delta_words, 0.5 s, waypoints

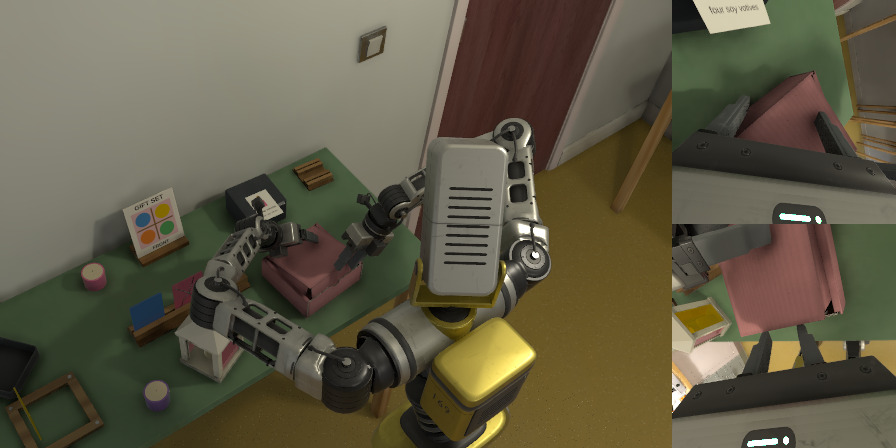R 131 1474 1116, -44 88 -18, 73 47 49, 36. L 12 1521 1210, 48 75 46, 86 -50 -9, 92. Base. Camera 1592, 6 76 64, 100 -7 0

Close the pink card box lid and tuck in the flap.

R left 44 up 33 away 96 tipnear 21 cw 26 tipleft 4 open 13 L right 3 down 13 near 8 cw 3 tipleft 2 B500500500
